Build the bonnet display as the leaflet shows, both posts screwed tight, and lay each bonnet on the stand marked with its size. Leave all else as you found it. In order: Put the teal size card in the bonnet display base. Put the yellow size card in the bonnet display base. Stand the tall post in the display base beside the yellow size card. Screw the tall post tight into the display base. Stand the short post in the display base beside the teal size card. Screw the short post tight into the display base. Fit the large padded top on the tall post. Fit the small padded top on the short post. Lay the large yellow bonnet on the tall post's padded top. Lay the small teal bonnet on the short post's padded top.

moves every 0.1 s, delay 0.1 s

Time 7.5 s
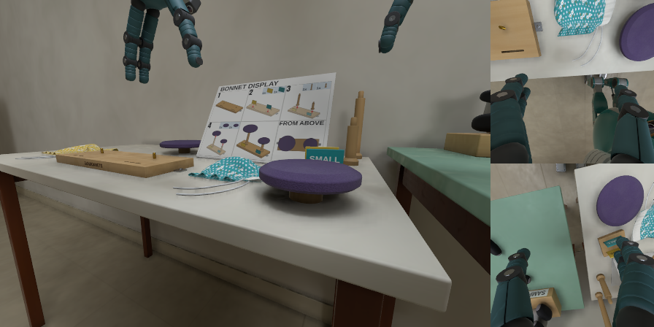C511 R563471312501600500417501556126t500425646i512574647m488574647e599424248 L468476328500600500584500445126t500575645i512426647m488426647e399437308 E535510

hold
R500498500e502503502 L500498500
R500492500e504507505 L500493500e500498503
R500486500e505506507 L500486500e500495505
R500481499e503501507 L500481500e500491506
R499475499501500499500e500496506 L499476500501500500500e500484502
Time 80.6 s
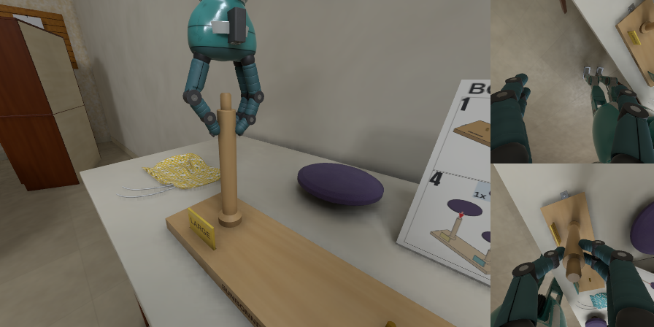C524 R493517323499600499590501543018t500483645i512517646m488518646e553431285 L416477286500600500600500503126t500575645i512426647m488426647e384418218 E500523

R501500502499547500500
R501500502499530500500
R501500502500511500500
hold
hold
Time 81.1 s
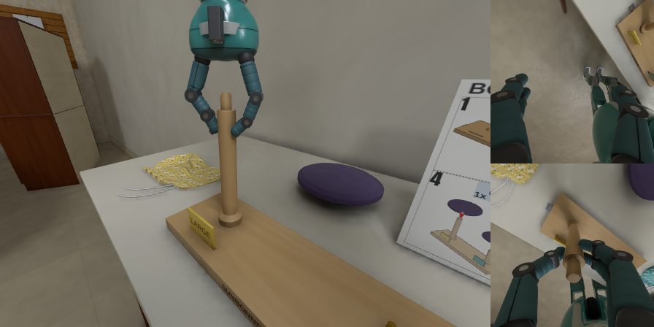C524 R493517323499600499599501490018t500483645i512517646m488518646e549427283 L416477286500600500600500503126t500575645i512426647m488426647e384418218 E500523

Rt500518492i500488496m500487496
R501500501500494500500t500506498i500496499m500495499
R501500501500475501500t500499500i500501500m500501500
R501500501501456501500t500498500i500502500m500502500
R501500500502448501500t500497500i500503500m500503500e511509506
R500500499501446500500t500497500i500504500m500504500
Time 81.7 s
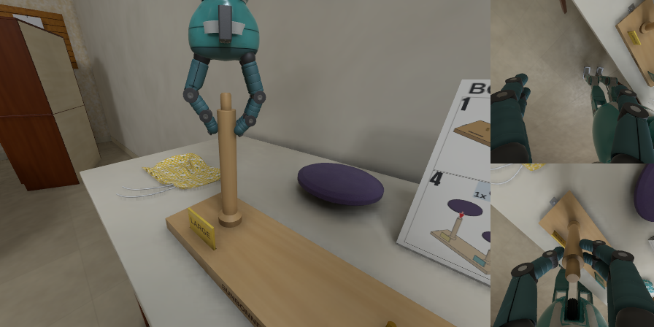C524 R494516323498600499597502523022t500480646i512519646m488520647e552429284 L416477286500600500600500503126t500575645i512426647m488426647e384418218 E500523

R500500499501446500500t500498499i500502500e507509505
R501501499501447500500m500501500
R501501499501446500500t500499500
R500500500501447501500t500499500i500501500e508510504
R501500500501447501500
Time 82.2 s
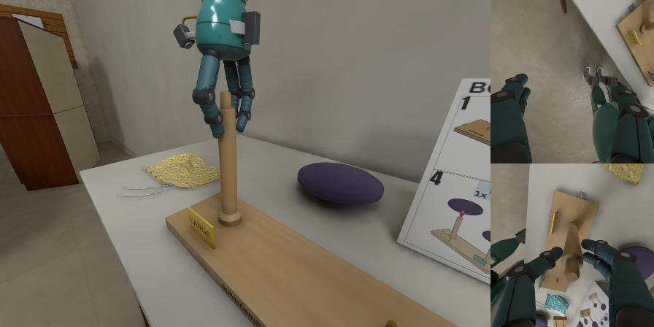C524 R494516323499600499532501595029t500477645i512522646m488523647e556435287 L416477286500600500600500503126t500575645i512426647m488426647e384418218 E500523

R501499499501446500500t500499500i500502500m500501500e506508503
R501501499501446500500
R500500500501446500500e505509503
R501500501501447501500
R501500501501447500500e504508502
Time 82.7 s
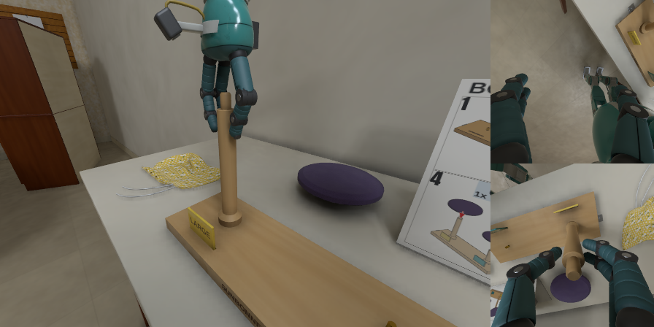C524 R494516322499600499438500578031t500476645i512523646m488524647e560440289 L416477286500600500600500503126t500575645i512426647m488426647e384418218 E500523

R501500500501447500500
R500500500501446500500e503507502
R501501501501446501500
R501500501501446501500e503507502
R500499501501447500500
